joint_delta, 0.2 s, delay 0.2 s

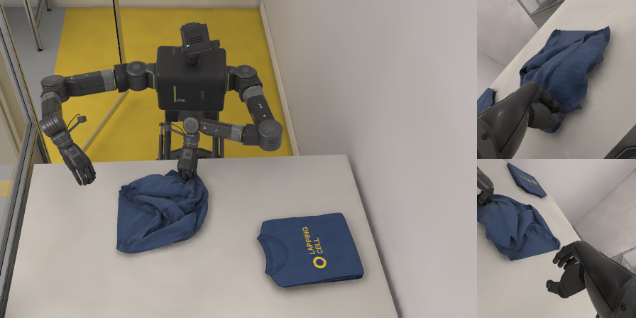R joints 95 76 -67 93 110 -68 -29, 525 -374 953, 10 10 -99, 71 69 14, 37, tips 15 21 125, 21 73 125, 4 72 125, -13 73 122, -28 75 109. L joints 100 18 -96 126 50 -90 98, 406 -24 818, 0 0 -100, -98 20 0, 0, tips 16 -38 125, 22 -51 126, 5 -52 126, -13 -47 122, -28 -49 109. Torso joints 171. Base. Camera 1716 25 2465, -65 8 -76, 4 100 8

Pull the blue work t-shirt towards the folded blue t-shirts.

R500501500501500500500501t500500500i500500500m499500500l500500500 L528521528522517505464500t504463481i497521490m500510495r500500500l500500500 B500500500
